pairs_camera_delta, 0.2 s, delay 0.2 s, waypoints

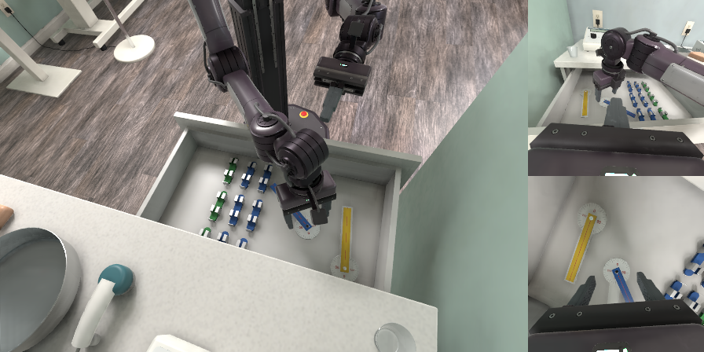R 99 93 598, 16 63 76, -95 30 -4, 75. L 133 -130 564, -38 92 -12, -89 -33 30, 0. Camera 626, -11 -49 -87

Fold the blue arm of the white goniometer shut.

R: position x=+1 y=+8 z=+9 | L: position x=+0 y=+0 z=+0 rotation rx=+0.4 ry=+0.0 rz=-0.1
